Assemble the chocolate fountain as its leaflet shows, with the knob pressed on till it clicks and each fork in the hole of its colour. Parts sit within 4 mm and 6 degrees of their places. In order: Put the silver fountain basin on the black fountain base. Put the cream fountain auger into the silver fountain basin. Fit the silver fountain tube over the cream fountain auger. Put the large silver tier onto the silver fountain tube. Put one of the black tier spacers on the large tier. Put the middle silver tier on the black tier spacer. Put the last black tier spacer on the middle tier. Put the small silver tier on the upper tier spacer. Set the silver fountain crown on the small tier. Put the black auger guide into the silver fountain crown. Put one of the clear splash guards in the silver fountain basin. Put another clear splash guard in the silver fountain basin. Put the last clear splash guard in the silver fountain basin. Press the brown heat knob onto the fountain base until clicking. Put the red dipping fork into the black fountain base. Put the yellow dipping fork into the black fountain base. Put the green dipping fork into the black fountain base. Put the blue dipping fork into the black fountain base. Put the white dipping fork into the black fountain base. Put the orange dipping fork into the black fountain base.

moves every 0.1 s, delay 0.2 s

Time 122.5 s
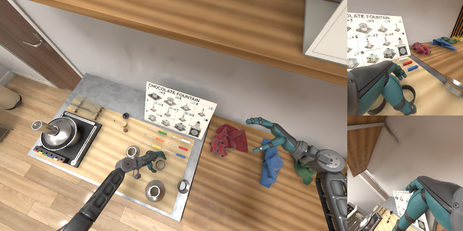C569 R579641283406535501501500600096t515488623i521606624m504606625r487607622e615619169 L480730263545584468442500419077t515499624i523408625m506407625r490460566e412642191 E500568

L500513500
L500510500
L500506500
hold
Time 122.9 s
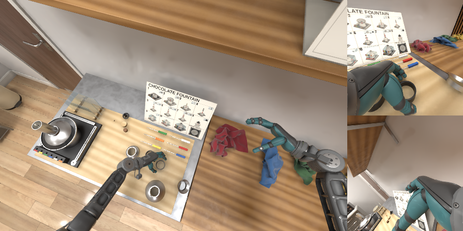C568 R579641283406535501501500600096t515488623i521606624m504606625r487607622e615619169 L481736262544584468442500419077t515499624i523408625m506407625r490460566e415643193 E500568

hold
Lt500493500i500505500m500505500
hold
Lm500505500
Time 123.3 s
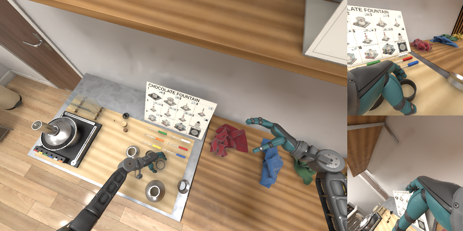C569 R579641283406535501501500600096t515488623i521606624m504606625r487607622e615619169 L481737263544584468442500419076t515499624i523408625m506407625r490460566e416643193 E500568

Lt500494500i500505500m500505500
Lt499495500i500505500m500505500
Lt499495500i500505500m500505500
Lt500496500i500505500m500505500
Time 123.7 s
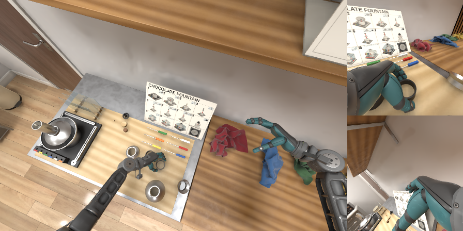C569 R579641283406535501501500600096t515488623i521606624m504606625r487607622e615619169 L481737263544584468442500419062t515491624i523415625m506414625r490460566e416643193 E500568

Lt500496500i500505500m500505500
Lt500496500i500505500m500505500
Lt500501500i501500500m501500500
Lt501492500i500503500m500502500r500500499
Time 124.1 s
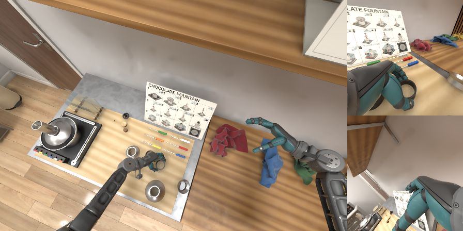C569 R579641283406535501501500600096t515488623i521606624m504606625r487607622e615619169 L481737263544584468442500419053t515487624i523420626m506419625r490460566e416643193 E500568

Lt501484498i499506499m500506499r500500497
Lt501478497i499510499m499509498
Lt501480497r500500497
Lt501479497i499512499m500511498r500500497
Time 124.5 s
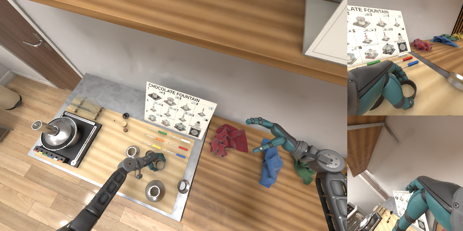C569 R579641283406535501501500600096t515488623i521606624m504606625r487607622e615619169 L481737262544584468442500419050t515485624i524420625m506420625r490460564e416643193 E500568

Lr500500497
Lr500500497
L500499500i499511498r500500497
L500495500
L499489500500499500500r500499497
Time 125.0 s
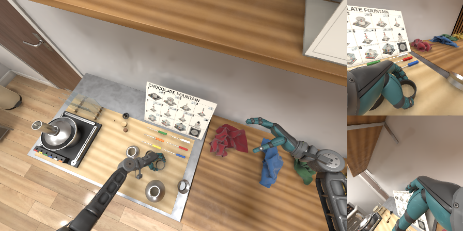C569 R579641283406535501501500600096t515488623i521606624m504606625r487607622e615619169 L481737263544584468442500419050t515485624i524421626m506421625r490460561e416643193 E500568

L490484503500497500500
L480481506500494500500
L468476509500490500500r500499499
L461472510500487500500
